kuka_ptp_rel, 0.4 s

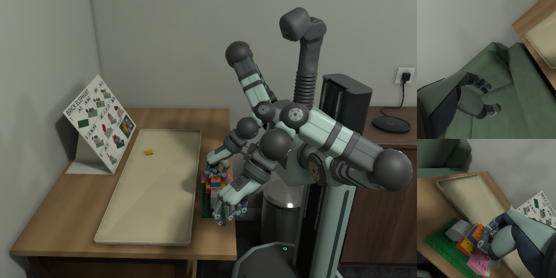R joints 149 -8 76 123 71 -17 53, 354 23 894, 0 1 -100, 95 -30 0, 0, tips 14 33 88, 16 42 91, 5 37 62, -8 34 55. L joints 169 62 49 114 84 -12 -38, 425 353 1014, 0 0 -100, -99 -15 0, 35, tips 13 -15 104, 20 -63 105, 5 -63 105, -8 -34 55. Torso joints 572. Base. Camera 674 980 1586, -26 -84 -48, -96 29 0

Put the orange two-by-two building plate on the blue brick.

R: PTP_REL {A1 2.37, A2 2.49, A3 2.43, A4 -1.03, A5 1.91, A6 -3.58, A7 -3.10}
R: GRIP(8.4)
R: SET_thumb({thumb_x -0.3, thumb_y -7.6, thumb_z 0.6})
R: SET_index({index_x -2.1, index_y 12.4, index_z 0.5})
L: PTP_REL {A1 0.45, A2 0.14, A3 0.10, A4 0.17, A5 0.41, A6 -0.30, A7 0.00}
L: GRIP(35.2)
